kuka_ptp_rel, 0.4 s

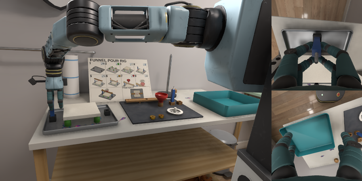R joints 110 54 -94 108 -75 97 145, 441 -208 289, 0 0 -100, 0 100 0, 112, tips 19 -66 131, 19 66 131, -19 66 131, -19 -66 131. L joints 92 101 -113 66 -82 71 -16, 258 706 76, 0 0 -100, 93 36 0, 10, tips 18 13 131, 19 -13 131, -19 -5 128, -19 7 128. Torso joints 715. Base. Camera -390 389 338, 96 -4 -26, -3 -100 6

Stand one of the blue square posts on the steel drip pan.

R: PTP_REL {A1 0.01, A2 0.08, A3 0.01, A4 0.04, A5 0.00, A6 0.00, A7 -0.03}
L: PTP_REL {A1 0.20, A2 0.64, A3 1.60, A4 0.73, A5 -1.12, A6 1.46, A7 0.39}
L: GRIP(9.6)
L: SET_thumb({thumb_x 0.0, thumb_y 12.6, thumb_z 4.9})
L: SET_index({index_x 0.0, index_y -20.9, index_z 8.8})
L: SET_middle({middle_x 0.0, middle_y -10.2, middle_z 4.1})
L: SET_ring({ring_x 0.0, ring_y 9.1, ring_z 4.1})
